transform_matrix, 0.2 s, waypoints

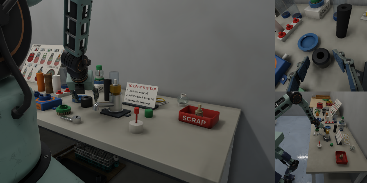R 515 511 45, 50 54 -68, 73 -68 0, 74. Camera 11 -234 299, 73 63 -25, 66 -76 1
matrix: 0.463 0.734 0.496 0.515 0.501 -0.679 0.537 0.511 0.731 0.000 -0.682 0.045; gripper: 0.074

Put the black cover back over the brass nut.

matrix: 0.459 0.734 0.501 0.518 0.497 -0.679 0.541 0.516 0.737 0.001 -0.676 0.034
